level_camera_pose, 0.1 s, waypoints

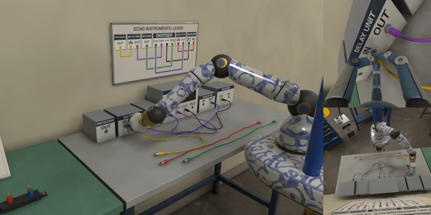R -146 517 1207, -53 51 68, 32 86 -39, 5, tips 0 -6 145, 11 5 145, -12 5 145. Base. Camera 1435, 1 33 95, 100 -2 0
R463629552447551568532586461005t500500500i500500500m500500500 B500500500

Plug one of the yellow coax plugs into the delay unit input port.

R463629553447551568532586461000t500504498i478495487m521495488
